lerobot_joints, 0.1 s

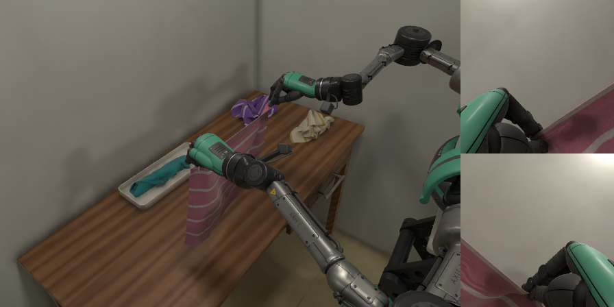R joints 101 31 -94 116 18 -80 90, 552 9 1174, 65 5 -76, 76 7 65, 0, tips 16 47 125, 26 47 125, 6 47 126, -10 43 56, -22 42 51. L joints 44 87 -35 117 44 -26 47, 567 335 1180, 65 -10 -76, -75 13 -65, 0, tips 13 -39 125, 19 -49 125, 7 -49 127, -10 -43 56, -22 -42 51. Torso joints 313. Base. Camera 129 815 1708, 46 -63 -62, -83 -56 -4
{"right_j1.pos": 100.8, "right_j2.pos": 31.1, "right_j3.pos": -93.6, "right_j4.pos": 116.1, "right_j5.pos": 18.2, "right_j6.pos": -79.7, "right_j7.pos": 90.1, "right_grip.pos": 0, "right_thumb_x.pos": 15.8, "right_thumb_y.pos": 46.5, "right_thumb_z.pos": 124.6, "right_index_x.pos": 26.1, "right_index_y.pos": 46.8, "right_index_z.pos": 124.6, "right_middle_x.pos": 5.7, "right_middle_y.pos": 47.3, "right_middle_z.pos": 125.6, "right_ring_x.pos": -10.0, "right_ring_y.pos": 42.9, "right_ring_z.pos": 56.0, "right_little_x.pos": -21.8, "right_little_y.pos": 41.8, "right_little_z.pos": 51.1, "left_j1.pos": 43.7, "left_j2.pos": 87.0, "left_j3.pos": -34.9, "left_j4.pos": 116.5, "left_j5.pos": 44.1, "left_j6.pos": -26.1, "left_j7.pos": 47.0, "left_grip.pos": 0, "left_thumb_x.pos": 13.3, "left_thumb_y.pos": -39.1, "left_thumb_z.pos": 125.0, "left_index_x.pos": 18.6, "left_index_y.pos": -48.8, "left_index_z.pos": 125.0, "left_middle_x.pos": 7.1, "left_middle_y.pos": -48.7, "left_middle_z.pos": 126.6, "left_ring_x.pos": -10.0, "left_ring_y.pos": -42.6, "left_ring_z.pos": 55.7, "left_little_x.pos": -21.8, "left_little_y.pos": -41.8, "left_little_z.pos": 50.7, "t1.pos": 312.6, "forward.pos": 0.0, "left.pos": 0.0, "turn_left.pos": 0.0}

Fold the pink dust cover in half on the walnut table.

{"right_j1.pos": 100.9, "right_j2.pos": 31.2, "right_j3.pos": -93.6, "right_j4.pos": 116.4, "right_j5.pos": 18.2, "right_j6.pos": -79.8, "right_j7.pos": 90.1, "right_grip.pos": 0, "right_thumb_x.pos": 18.8, "right_thumb_y.pos": 76.0, "right_thumb_z.pos": 109.9, "right_index_x.pos": 18.6, "right_index_y.pos": 34.9, "right_index_z.pos": 119.0, "right_middle_x.pos": 4.7, "right_middle_y.pos": 33.6, "right_middle_z.pos": 117.3, "right_ring_x.pos": -10.3, "right_ring_y.pos": 42.4, "right_ring_z.pos": 56.2, "right_little_x.pos": -21.2, "right_little_y.pos": 41.1, "right_little_z.pos": 51.3, "left_j1.pos": 43.6, "left_j2.pos": 87.3, "left_j3.pos": -34.9, "left_j4.pos": 116.6, "left_j5.pos": 44.2, "left_j6.pos": -25.9, "left_j7.pos": 47.1, "left_grip.pos": 0, "left_thumb_x.pos": 18.1, "left_thumb_y.pos": -70.6, "left_thumb_z.pos": 110.7, "left_index_x.pos": 19.3, "left_index_y.pos": -35.8, "left_index_z.pos": 119.5, "left_middle_x.pos": 3.8, "left_middle_y.pos": -32.8, "left_middle_z.pos": 117.0, "left_ring_x.pos": -10.1, "left_ring_y.pos": -42.5, "left_ring_z.pos": 56.0, "left_little_x.pos": -21.4, "left_little_y.pos": -41.8, "left_little_z.pos": 50.6, "t1.pos": 312.5, "forward.pos": 0.0, "left.pos": 0.0, "turn_left.pos": 0.0}
